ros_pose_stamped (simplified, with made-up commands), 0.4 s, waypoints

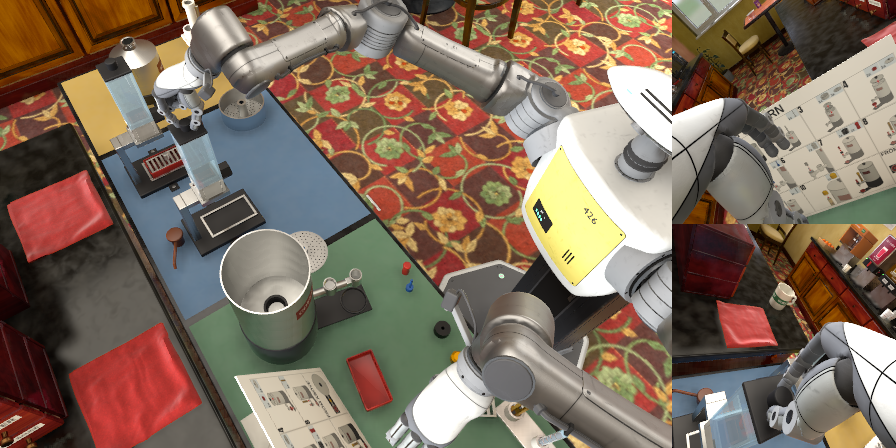R 814 -367 380, 2 0 -100, 89 -46 2, 7, tips 16 36 133, 17 70 135, 7 49 68, -11 46 60. L 562 279 334, 0 0 -100, -89 -45 0, 72, tips 11 -7 134, 25 -95 135, 7 -95 135, -11 -43 71. Base. Camera 715 363 1076, -15 -51 -85, -96 28 0
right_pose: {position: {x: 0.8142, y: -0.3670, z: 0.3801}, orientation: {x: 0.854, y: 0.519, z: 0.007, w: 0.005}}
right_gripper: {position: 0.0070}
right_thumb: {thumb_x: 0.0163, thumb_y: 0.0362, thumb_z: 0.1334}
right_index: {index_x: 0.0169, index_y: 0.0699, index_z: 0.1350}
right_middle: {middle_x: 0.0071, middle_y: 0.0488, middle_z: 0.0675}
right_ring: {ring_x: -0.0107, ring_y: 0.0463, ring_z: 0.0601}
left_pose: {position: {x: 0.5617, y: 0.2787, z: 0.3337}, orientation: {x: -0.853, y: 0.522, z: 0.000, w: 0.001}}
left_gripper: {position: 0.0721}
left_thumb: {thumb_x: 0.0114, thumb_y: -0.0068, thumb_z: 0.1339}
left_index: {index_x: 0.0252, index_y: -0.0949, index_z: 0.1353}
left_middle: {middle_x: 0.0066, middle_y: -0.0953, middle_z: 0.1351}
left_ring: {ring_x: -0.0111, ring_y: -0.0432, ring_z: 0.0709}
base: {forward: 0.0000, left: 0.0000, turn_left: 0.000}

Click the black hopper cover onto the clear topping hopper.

right_pose: {position: {x: 0.8154, y: -0.3666, z: 0.3849}, orientation: {x: 0.854, y: 0.520, z: 0.003, w: 0.002}}
right_gripper: {position: 0.0000}
right_thumb: {thumb_x: 0.0171, thumb_y: 0.0515, thumb_z: 0.1280}
right_index: {index_x: 0.0184, index_y: 0.0538, index_z: 0.1305}
right_middle: {middle_x: 0.0070, middle_y: 0.0486, middle_z: 0.0682}
right_ring: {ring_x: -0.0107, ring_y: 0.0456, ring_z: 0.0602}
left_pose: {position: {x: 0.5628, y: 0.2781, z: 0.3335}, orientation: {x: -0.853, y: 0.522, z: 0.001, w: 0.002}}
left_gripper: {position: 0.0720}
left_thumb: {thumb_x: 0.0113, thumb_y: -0.0071, thumb_z: 0.1339}
left_index: {index_x: 0.0252, index_y: -0.0951, index_z: 0.1353}
left_middle: {middle_x: 0.0066, middle_y: -0.0955, middle_z: 0.1351}
left_ring: {ring_x: -0.0111, ring_y: -0.0433, ring_z: 0.0705}
